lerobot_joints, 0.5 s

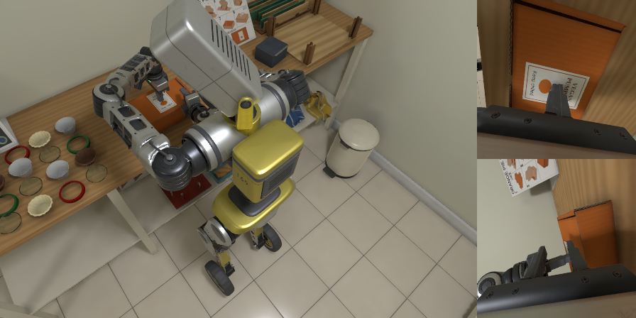R joints 51 19 -93 120 -27 -112 1, 436 -56 124, 95 -19 -23, -23 5 -97, 40. L joints 94 6 -107 64 99 -76 -34, 523 8 86, 3 0 -100, 100 -3 3, 0. Torso joints 450. Base. Camera -356 372 1007, 40 -37 -84, -66 -75 2
{"right_j1.pos": 51.0, "right_j2.pos": 19.5, "right_j3.pos": -93.1, "right_j4.pos": 120.2, "right_j5.pos": -27.2, "right_j6.pos": -111.9, "right_j7.pos": 0.6, "right_grip.pos": 36, "left_j1.pos": 93.7, "left_j2.pos": 5.6, "left_j3.pos": -107.1, "left_j4.pos": 64.5, "left_j5.pos": 99.3, "left_j6.pos": -75.9, "left_j7.pos": -34.1, "left_grip.pos": 0, "t1.pos": 450.5, "forward.pos": 0.0, "left.pos": 0.0, "turn_left.pos": 0.0}

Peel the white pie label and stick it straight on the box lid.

{"right_j1.pos": 46.9, "right_j2.pos": 47.7, "right_j3.pos": -79.7, "right_j4.pos": 135.3, "right_j5.pos": -17.3, "right_j6.pos": -96.3, "right_j7.pos": -1.7, "right_grip.pos": 36, "left_j1.pos": 92.9, "left_j2.pos": 5.6, "left_j3.pos": -107.2, "left_j4.pos": 64.6, "left_j5.pos": 99.0, "left_j6.pos": -75.4, "left_j7.pos": -33.9, "left_grip.pos": 0, "t1.pos": 450.2, "forward.pos": 0.0, "left.pos": 0.0, "turn_left.pos": 0.0}
